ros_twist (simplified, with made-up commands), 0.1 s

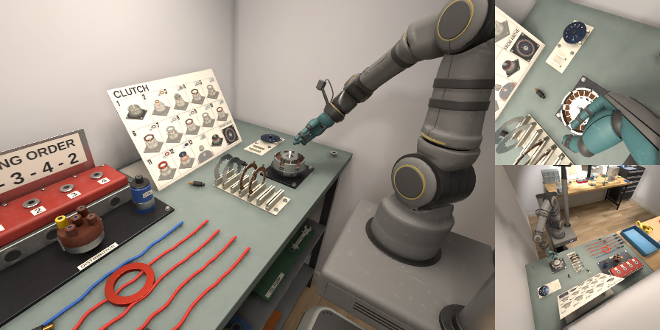R 388 -125 130, 42 81 -41, 26 -54 -80, 5, tips 13 27 104, 13 52 105, 6 37 63. Base. Camera 121 536 452, 48 -72 -51, -82 -57 3

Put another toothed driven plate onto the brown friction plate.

twist: {linear: {x: 0.111, y: 0.118, z: 0.025}, angular: {x: -0.80, y: -0.26, z: 0.82}}
gripper: {position: 0.005}
thumb: {thumb_x: 0.000, thumb_y: 0.000, thumb_z: 0.000}
index: {index_x: 0.000, index_y: 0.000, index_z: 0.000}
middle: {middle_x: 0.000, middle_y: 0.000, middle_z: 0.000}
cmd_vel: {linear: {x: 0.000, y: 0.000}, angular: {z: 0.00}}
